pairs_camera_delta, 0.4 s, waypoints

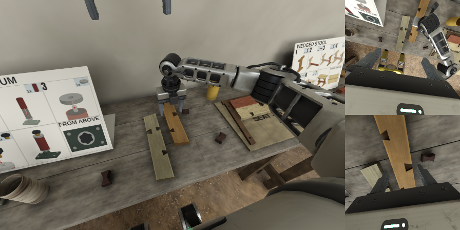R -6 -19 574, 0 67 74, 96 -21 19, 75. L -68 -180 216, 0 67 74, 95 -23 21, 110. Base. Head -18 48. Camera 1243, 0 -67 -74

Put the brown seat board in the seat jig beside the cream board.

R: position x=+0 y=+20 z=+23 rotation rx=+0.1 ry=+0.4 rz=-0.2 | L: position x=+0 y=+0 z=+0 | base forward=+0 left=+0 turn_left=+0.0 | head pan=+0.1 tilt=+0.0
